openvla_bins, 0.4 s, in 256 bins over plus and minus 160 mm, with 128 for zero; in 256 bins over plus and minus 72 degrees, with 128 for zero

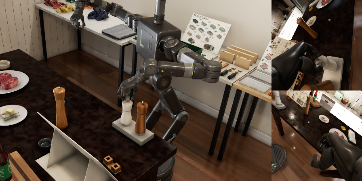R -382 -429 2104, 17 89 42, -41 45 -79, 15, tips 17 26 107, 18 68 107, 6 44 74, -10 40 66, -21 39 60. L -41 37 1576, -6 85 52, 100 7 -1, 31, tips 15 -23 124, 24 -70 125, 6 -70 126, -10 -40 66, -22 -39 59. Base. Camera 1056, 7 -85 -52

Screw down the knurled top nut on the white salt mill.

128 128 128 128 128 128 41 128 128 128 128 128 128 128 128 128 128 128 128 128 128 128 128 128 128 133 73 94 84 128 128 128 128 128 128 128 128 128 128 128 128 128 128 128 128 128 128
